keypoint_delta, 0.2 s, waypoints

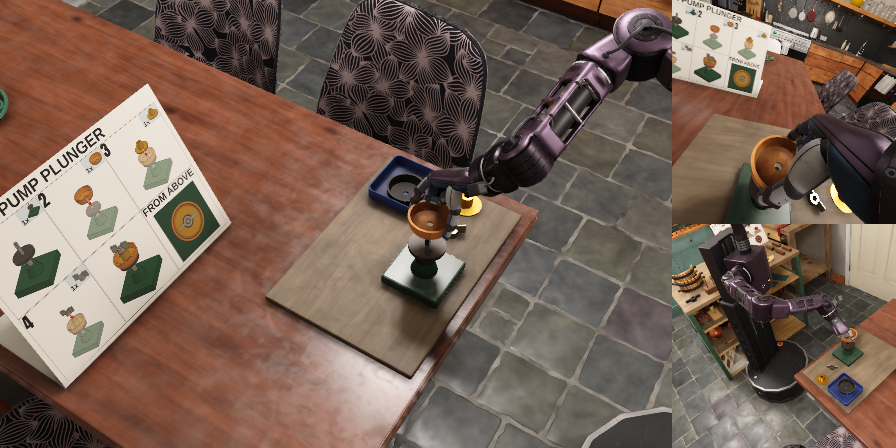R 159 982 892, -31 92 -24, -61 0 79, 46, tips 13 -1 105, 12 78 106, 5 38 53, -8 35 47, -18 35 43. Base. Camera 1892, 1 75 67, 100 -1 0

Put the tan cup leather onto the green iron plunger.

R500504499491500512510500488t501526499i501476499m500500500r500499501l500500500 B500500500
